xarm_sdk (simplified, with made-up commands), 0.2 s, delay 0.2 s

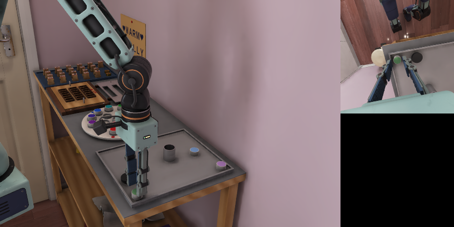R 316 -203 52, 0 0 -100, 18 98 0, 36. Camera -102 -724 568, 64 63 -44, 71 -70 3
arm.set_servo_cartesian([316.5, -203.2, 52.2, 179.8, -0.3, 169.8])
arm.set_gripper_position(224)

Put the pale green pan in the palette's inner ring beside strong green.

arm.set_servo_cartesian([317.3, -203.4, 37.5, 179.9, -0.3, 169.8])
